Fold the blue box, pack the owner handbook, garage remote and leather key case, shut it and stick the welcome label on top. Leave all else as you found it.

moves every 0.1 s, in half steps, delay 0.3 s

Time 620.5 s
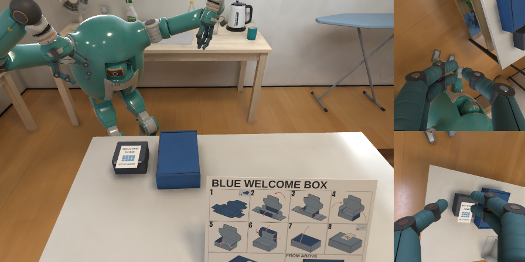C540 R397599438522595522591472531034t500474645i512525646m488525646e325586441 L501599524475595482454472416005t500512645i512490646m488489646e513586596

B484472518
B485473517
B486475516
B486477516
B487478515
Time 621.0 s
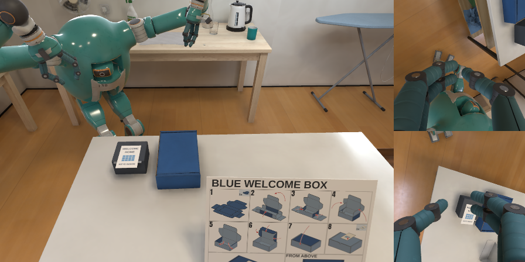C540 R388599437520595524588472538034t500474645i512525646m488525646e316586434 L486599530476595481460472413005t500512645i512490646m488489646e492586603

B489480513
B490482511
B491484510
B492486510
B492488509
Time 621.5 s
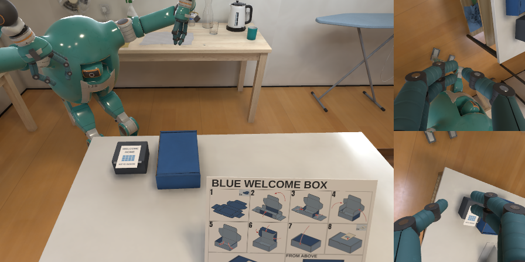C540 R382599435519595525586472543034t500474645i512525646m488525646e310586428 L473599534477595479465472411005t500512645i512490646m488489646e475586607

B493489507
B495491505
B497493504
B498496503
B498498502
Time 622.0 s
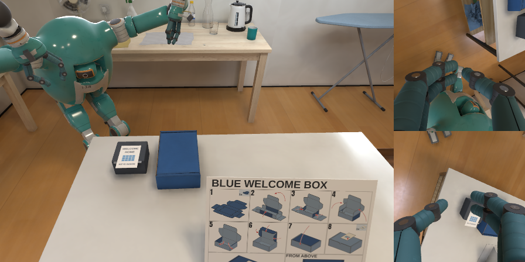C540 R378599434518595526584472546034t500474645i512525646m488525646e306586424 L466599536478595478468472409005t500512645i512490646m488489646e466586609

hold
B499497502
B499493504
B498489506
B497486507
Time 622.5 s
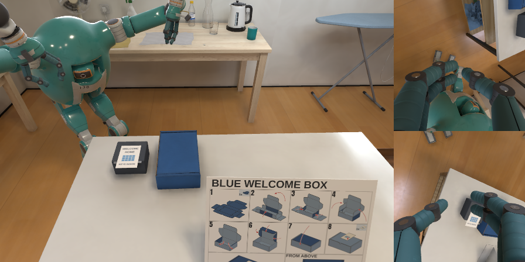C540 R377599434518595526584472547034t500474645i512525646m488525646e306586423 L464599537478595478469472409005t500512645i512490646m488489646e463586609

B497483510
B496480512
B495476514
B495473516
B495470517
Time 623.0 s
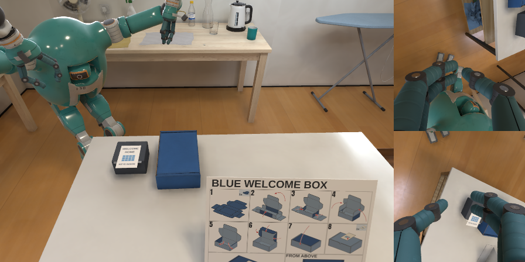C540 R375599431517595526583472549034t500474645i512525646m488525646e304586419 L460599536479595478471472408005t500512645i512490646m488489646e457586608

B494468518
B494466520
B494465521
B493464521
B493463521
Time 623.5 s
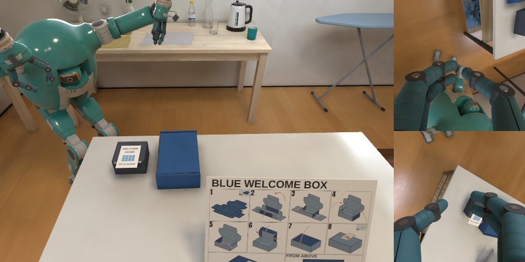C540 R372599424515595527580472554034t500474645i512525646m488525646e301586407 L450599534480595476477472407005t500512645i512490646m488489646e442586606

B493462522
B493462523
B493461523
B493461522
B493462522
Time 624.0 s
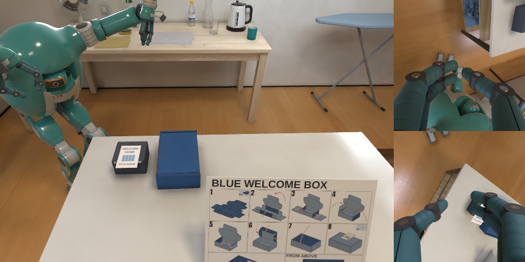C540 R367599414513595528575472560034t500474645i512525646m488525646e298586392 L436599530482595475485472405005t500512645i512490646m488489646e423586602

B493464521
B494466520
B494468519
B494470518
B495472516
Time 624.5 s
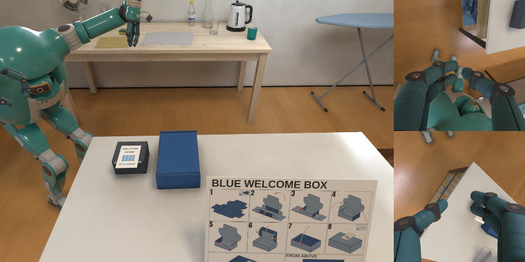C540 R363599404511595529570472566034t500474645i512525646m488525646e297586376 L422599525484595473493472404005t500512645i512490646m488489646e403586596

B495475514
B496478513
B497481511
B497484509
B497488507
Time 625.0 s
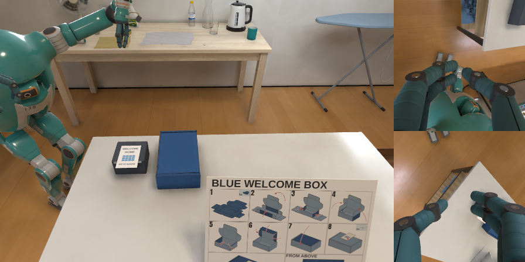C540 R361599396509595530565472570034t500474645i512525646m488525646e296586364 L412599521486595472499472404005t500512645i512490646m488489646e388586590

B498492505
B499496503
B500498501
B502497502
B504493505
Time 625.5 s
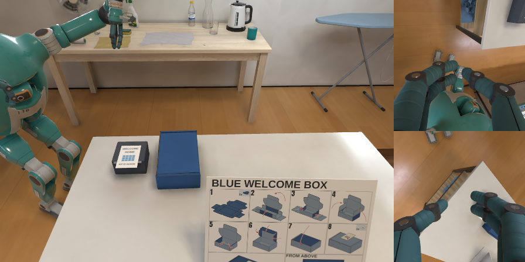C540 R360599392508595530563472572034t500474645i512525646m488525646e296586358 L407599518487595472502472404005t500512645i512490646m488489646e381586586

B507489508
B509485510
B511481513
B513478515
B514476517
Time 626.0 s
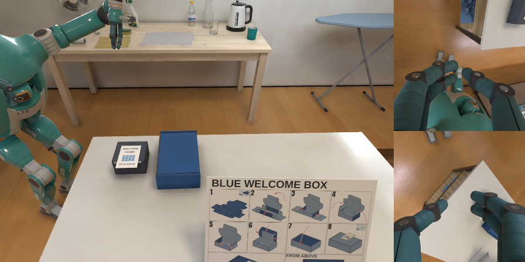C540 R362599390507595530562472574034t500474645i512525646m488525646e299586355 L407599518487595472503472404005t500512645i512490646m488489646e380586585

B516473520
B518470521
B520467523
B521465524
B522465525
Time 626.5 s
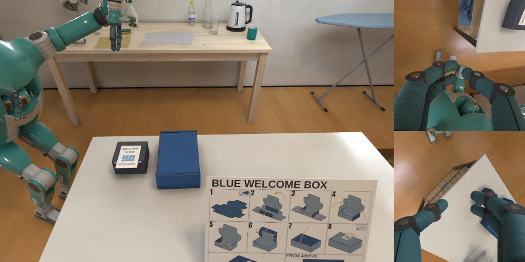C540 R370599383506595531558472577034t500474645i512525646m488525646e310586343 L408599512489595471508472404005t500512645i512490646m488489646e377586577

B522464526
B523462527
B523462527
B523462527
B523463526
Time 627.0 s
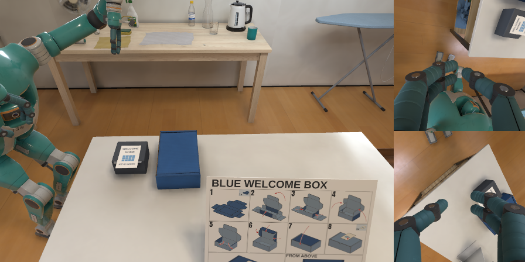C540 R385599371503595531551472581034t500474645i512525646m488525646e329586325 L411599503491595470517472406005t500512645i512490646m488489646e374586565

B522464526
B521465525
B521466524
B520468523
B518471521
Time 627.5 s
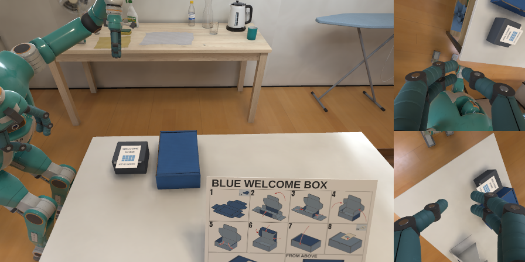C540 R404599358499595531541472587034t500474645i512525646m488525646e352586309 L415599493495595470528472408005t500512645i512490646m488489646e372586551

B516473519
B514476517
B512479515
B510483512
B508486509
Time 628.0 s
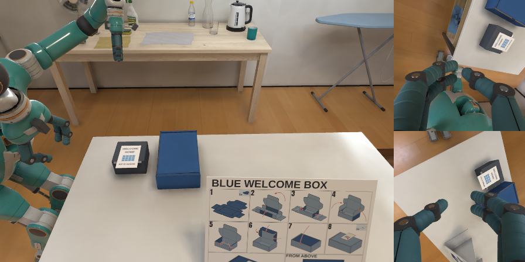C540 R418599351497595531534472590034t500474645i512525646m488525646e371586296 L419599486497595469535472410005t500512645i512490646m488489646e371586540

B506490507
B503494505
hold
hold
hold
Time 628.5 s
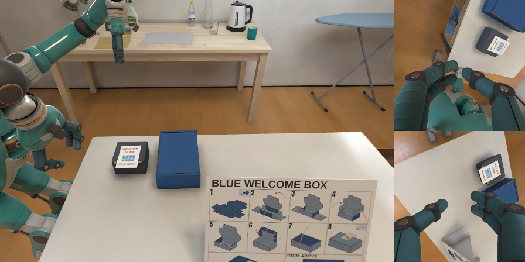C540 R428599347495595531530472591034t500474645i512525646m488525646e382586291 L422599482499595469539472412005t500512645i512490646m488489646e371586534

hold
hold
hold
hold
R509520530513492494500
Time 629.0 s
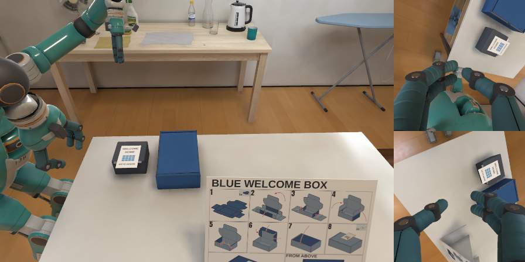C540 R428599347495595531529472591034t500474645i512525646m488525646e383586291 L421599482499595469539472412005t500512645i512490646m488489646e371586534

R520542561525484490500
R524552573531480489500
R522550572532480487500
R521550574534480489500
R522550572534482489500e508542498
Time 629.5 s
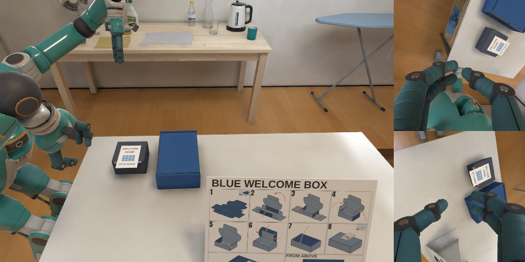C540 R431605355497591542521460589034t500474645i512525646m488525646e383589290 L421599482499595469539472412005t500512645i512490646m488489646e371586534

R521556566531484489500e507544500
R520564558526486489500e511548505
R514576545522490493500e506550502
R508584532517494496500
R504594519511498498500
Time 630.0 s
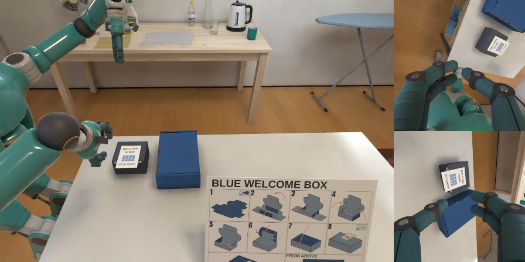C540 R436618373496577564502436577034t500474645i512525646m488525646e386600290 L421599482499595469539472412005t500512645i512490646m488489646e371586534

R502582511507500497500
R499554504504500501500
hold
hold
hold
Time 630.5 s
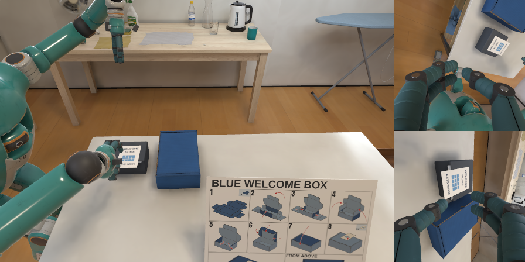C540 R438642382495567574496426567034t500474645i512525646m488525646e386613290 L421599482499595469539472412005t500512645i512490646m488489646e371586534

hold
hold
R501532506504500501500
R502562508509500501500e496534499
R503576509512500500500e493542500
R502572511512500500500e493544503
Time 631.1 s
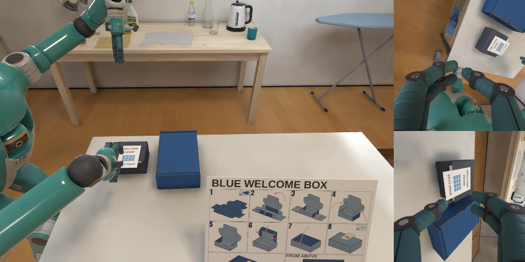C540 R438643382495566575496425566034t500474645i512525646m488525646e386615289 L421599482499595469539472412005t500512645i512490646m488489646e371586534

R501562517512500500500e497542508
R500550526509500501500
R498528532
R497512534
R498504537
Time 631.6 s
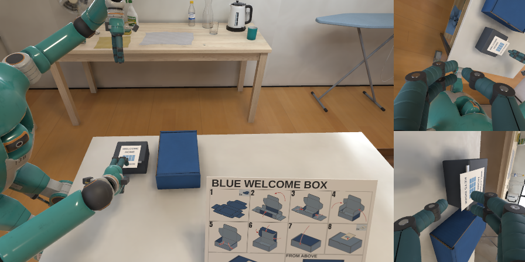C540 R438660385494559581496419559034t500474645i512525646m488525646e384626290 L421599482499595469539472412005t500512645i512490646m488489646e371586534

R497502534
R497500522
hold
hold
hold
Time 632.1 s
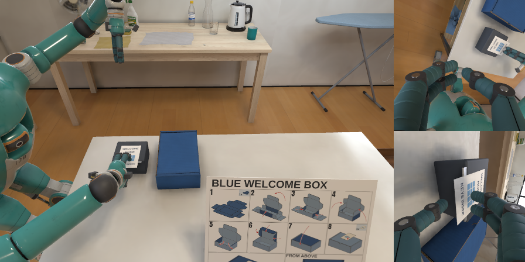C540 R437664395494557582496418557034t500474645i512525646m488525646e388630295 L421599482499595469539472412005t500512645i512490646m488489646e371586534

Rt500505500i500496500m500496500
hold
Rt500505500i500496500m500496500
Rt500505500i500496500m500496500
Rt500504500i500496500m500496500
Rt500504500i500496500m500496500
Rt500504500i500496500m500496500
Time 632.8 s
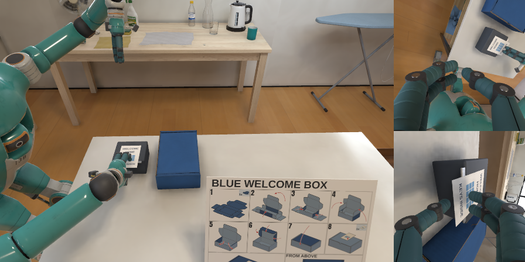C540 R437664395494558582496418557026t500478645i512521646m488521646e388630295 L421599482499595469539472412005t500512645i512490646m488489646e371586534

Rt500504500i500496500m500496500
Rt500504500i500496500m500496500
Rt500504500i500496500m500496500
Rt500504500i500496500m500496500
Rt500504500i500496500m500496500
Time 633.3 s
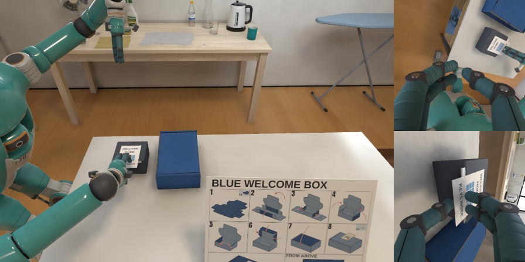C540 R437664395494558582496418557015t500484645i512516646m488516646e388630295 L421599482499595469539472412005t500512645i512490646m488489646e371586534

Rt500504500i500495500m500496500
Rt500504500i500495500m500496500
Rt500501500i500499500m500499500
Rt500506497i500495498m500496498
Rt500512494i500491495m500491496
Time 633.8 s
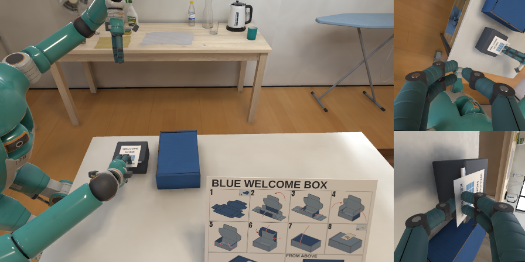C540 R437664395494558582496418557003t500490645i512511647m488510646e388630295 L421599482499595469539472412005t500512645i512490646m488489646e371586534

Rt500515492i500488494m500488495
hold
Ri500487495m500488495
hold
hold
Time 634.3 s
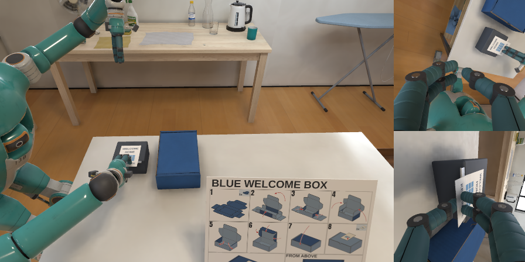C540 R437664396494557582496418557000t500493645i512509646m488509646e388630295 L421599482499595469539472412005t500512645i512490646m488489646e371586534

R500494500
R501482503
R499472504t500512494
R499468504
R499466509
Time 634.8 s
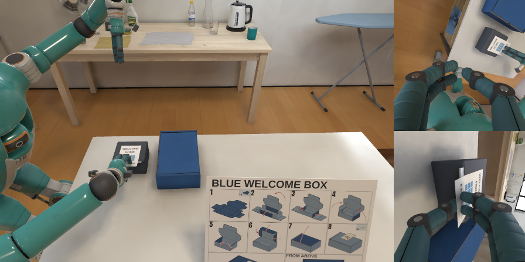C540 R437663396494557582496418557000t500494644i512508646m488508646e388630295 L421599482499595469539472412005t500512645i512490646m488489646e371586534

R498464513e511478505
R499460521
R497460522
R496456524
R497450522
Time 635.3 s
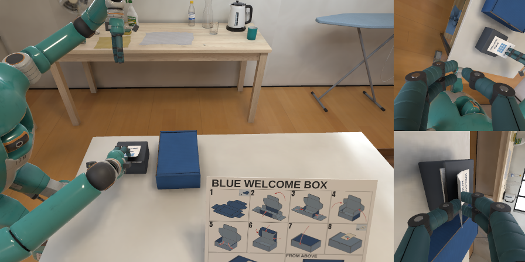C540 R437655398494558582496418558000t500495643i512507646m488508646e390626296 L421599482499595469539472412005t500512645i512490646m488489646e371586534

R498442518498500499500
R498434511496500499500
R498424499491498499500e515446510
R499422490487498498500t500510495i500488494m500489494
R501450491490500501500
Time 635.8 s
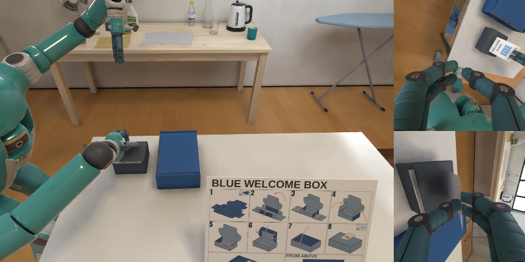C540 R437642404495558581496419558000t500495643i512507646m488508646e394620299 L421599482499595469539472412005t500512645i512490646m488489646e371586534

R499482497
R500500500500500500500
hold
R504500501500504500500 L505502496498500499500
R523496505499524502500 L536510481494496494500
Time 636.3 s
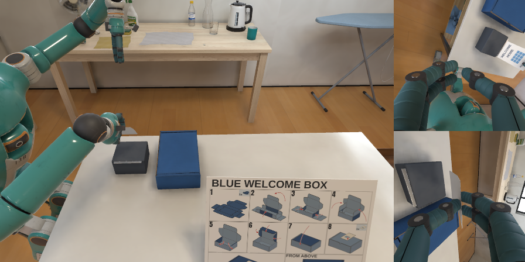C540 R437627403495564576496424564000t500495644i512507646m488507645e397610301 L421599482499595469539472412005t500512645i512490646m488489646e371586534

R542494508495548504500 L570518462489492488500
R553492510495558504500 L584524452485490486500
R556490510497560505500 L585524450484490485500
R554490512497560505500 L585524453484490485500
R555490514497560505500 L587524451484490485500
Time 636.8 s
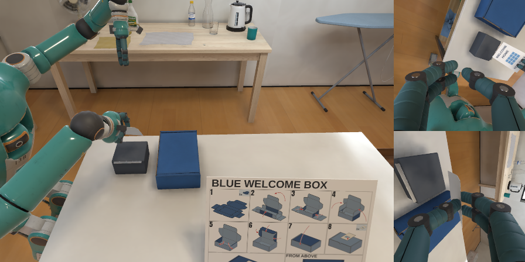C540 R441627404504565576504424565000t500495644i512507646m488507645e397607301 L427600479502594466540468414005t500512645i512490646m488489646e375587532

R555490514497560505500 L587526451484488485500
R555492514495562504500 L587526451484488485500
R555492514495562504500 L585524453487490484500
R557492515497560505500 L584524452487490484500
R557492515497560505500e531470580 L585526450484490485500
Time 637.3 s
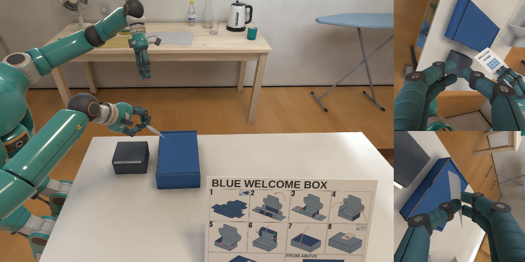C540 R457624406540569560542428555000t500495644i512507646m488507645e401599307 L450607465517587454542451424005t500512645i512490646m488489646e385593524

R558496514495560504500 L584532452484490485500
R560510515495558504500 L571546453487490487500
R558530514496550507500t500509496m500488495 L557562456492492490500
R547556509497532508500 L541580460494496494500
R531570504498514506500 L527590463e511538483
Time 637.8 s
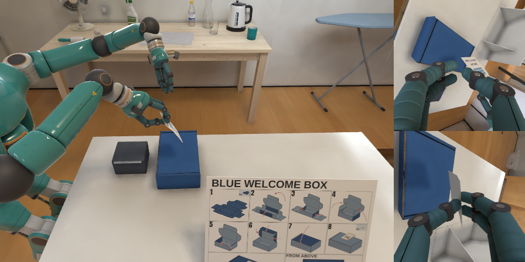C540 R475622409564573523570432523000t500495644i512507646m488507645e410593328 L476614450534575443541434437005t500512645i512490646m488489646e395601514

R516550501 L516596465e506540487
R504518501 L514588468
L506556480501500498500
L502518494
hold
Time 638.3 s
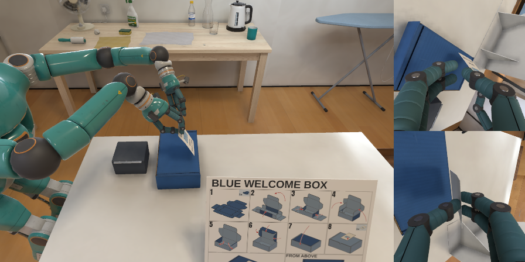C540 R486634411564577505576436506000t500495644i512507646m488507646e414597342 L486636439539571441540429442005t500512645i512490646m488489646e399611507

hold
R501516498
R501530498
R499534497
R496532499 L500500500
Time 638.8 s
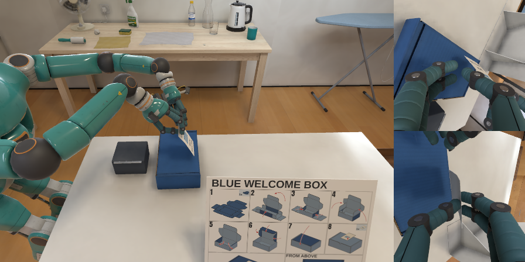C540 R485634411564576505576436506000t500495644i512507646m488507646e414597342 L487643436540571442540429441005t500512645i512490646m488489646e400615506

R487528498
R479524499499500497500 L502502497
R478522497501500496500i500488494 L507512471
R476524496501500496500e498506484 L513522444
R476526496501500496500 L518526433
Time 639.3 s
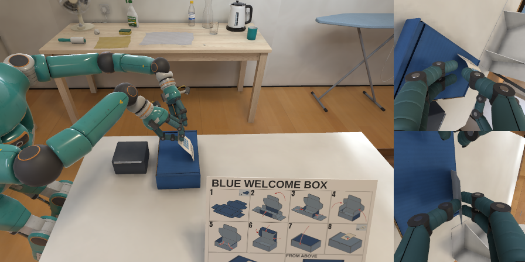C540 R485642411564576505576436506000t500494644i512507646m488507646e414602341 L487643436540571442540429441005t500512645i512490646m488489646e400615506

R478524497501500496500 L516526434
R479526499499500497500 L512532441
R482528498499500497500 L510538452
R484528499499500497500 L506540468
R487528498499500497500 L502536482
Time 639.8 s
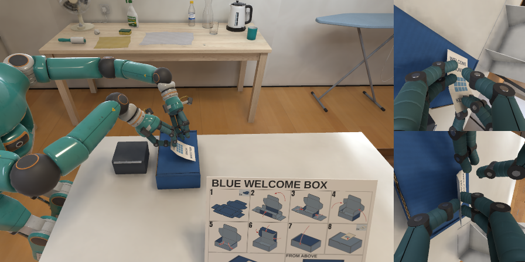C540 R478649410568573505573432506000t500494644i512506646m488507646e413605336 L490648423539571441540430441005t500512645i512490646m488489646e404617495

R488526500502500497500 L500520493
R490522501502500497500 L501508498
R494512501
Li500499500m500497501
hold
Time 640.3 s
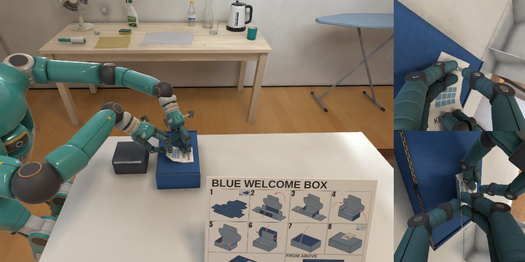C540 R474656409570571505571430506000t500494644i512506646m488507646e413609335 L492657415539571441540429441005t500512645i512490646m488491646e405621489

hold
L500506500m500496502
L500512500i500498501
L500516500
L500518500m500496501
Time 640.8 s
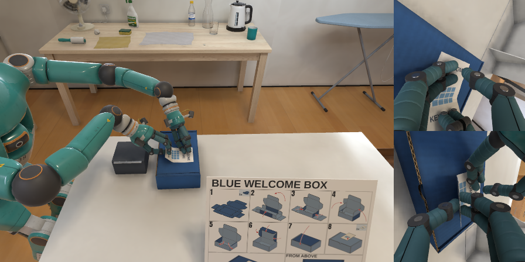C540 R473658409570571505571429505000t500494644i512506646m488507646e413610334 L492657415540571442540430441005t500512645i512490646m488491646e405621488

L500520500i500496501m500495501
L500522500
Lm500493502
Li500494502m500491503
Li500493503
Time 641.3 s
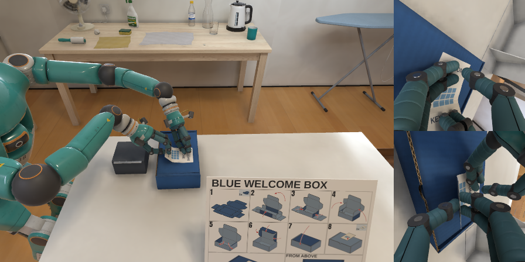C540 R473658410570571505571429505000t500494644i512506646m488506646e413610334 L492657415540571442540429441003t500512645i512492646m488493646e405621488

Li500492503m500490503
Li500492503m500489503
Rt500505498i500494497m500494497 L501524498i500492502
Rt500499500i500499500m500499500 Li500491502m500489503
Rt500499500i500502500m500502500 Lm500488503
Rt500498500i500503500m500503500 Li500490503
Rt500497500i500505500m500504500 L500526500m500488503
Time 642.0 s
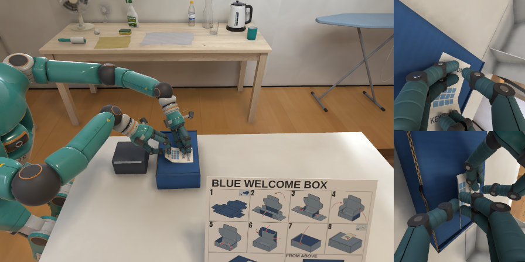C540 R473658410570571505571429505000t500494645i512506646m488506646e413611334 L492657415540571442540429441003t500512645i512491646m488492646e405621488

Rt500492499i500508500m500508500 Li500490503m500487503
Rt500491500i500507501m500507501
Rt500492500i500505501 Li500490503m500487504
Rt500495500i500503501m500503501
Rm500502500 Li500489503m500487504
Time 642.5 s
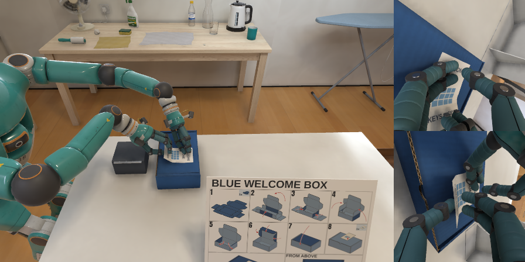C540 R473658410570571506571429505010t500485645i512513646m488513646e413610334 L492657415540571442540429441004t500512645i512491646m488491646e405621488

Lm500487503
hold
Rt500501499
R500500500t500502499
hold
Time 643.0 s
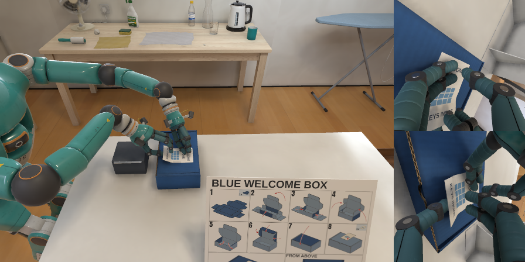C540 R473658410570571506571429505021t500479646i512516647m488517646e413611334 L492657415540571442540429441005t500512645i512490647m488490647e405621488

Rt500503500 Li500489503
R499500502
Rt500503500
Lm500487502
R502500501500500500500
